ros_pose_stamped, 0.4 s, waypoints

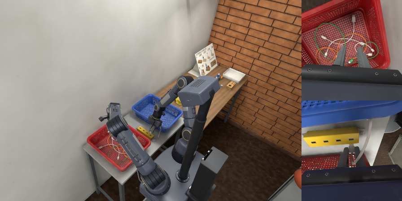R 393 -193 889, 0 36 -93, -100 -1 0, 14. L 558 78 1003, 13 12 -98, 91 -41 7, 27. Base. Camera -246 674 2157, 46 -60 -66, -76 -65 6
right_pose: {position: {x: 0.3926, y: -0.1933, z: 0.8889}, orientation: {x: -0.698, y: 0.692, z: 0.131, w: 0.131}}
right_gripper: {position: 0.0141}
left_pose: {position: {x: 0.5580, y: 0.0783, z: 1.0031}, orientation: {x: -0.834, y: -0.545, z: -0.087, w: 0.012}}
left_gripper: {position: 0.0270}
base: {forward: 0.0000, left: 0.0000, turn_left: 0.000}

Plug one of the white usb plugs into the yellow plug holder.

right_pose: {position: {x: 0.3943, y: -0.1954, z: 0.8838}, orientation: {x: -0.698, y: 0.692, z: 0.130, w: 0.132}}
right_gripper: {position: 0.0000}
left_pose: {position: {x: 0.5913, y: 0.1143, z: 0.9858}, orientation: {x: -0.847, y: -0.503, z: -0.148, w: 0.089}}
base: {forward: -0.0001, left: 0.0000, turn_left: 0.000}
